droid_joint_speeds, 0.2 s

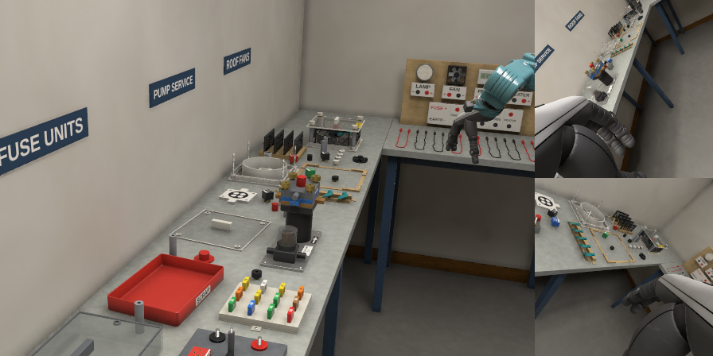R joints 111 62 -99 123 70 -115 129, 427 -360 270, 0 0 -100, 26 -97 0, 96, tips 15 -12 123, 24 105 124, 6 106 125. L joints 62 69 -37 119 99 -78 -15, 418 261 290, 0 0 -100, -50 86 0, 30, tips 15 -24 124, 24 -70 125, 7 -70 125. Torso joints 327. Base. Camera 897 1197 699, 2 -95 -32, -100 -3 4

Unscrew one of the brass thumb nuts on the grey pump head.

[0.00, 0.01, 0.00, -0.01, -0.01, 0.01, -0.02, 0.00, 0.000, 0.000, 0.000, 0.000, 0.000, 0.000, 0.000, 0.000, 0.000, 0.01, -0.02, -0.01, 0.00, -0.01, -0.01, 0.02, 0.68, 0.000, 0.000, 0.000, 0.000, 0.000, 0.000, 0.000, 0.000, 0.000, 0.000, 0.181, -0.201, -0.12]
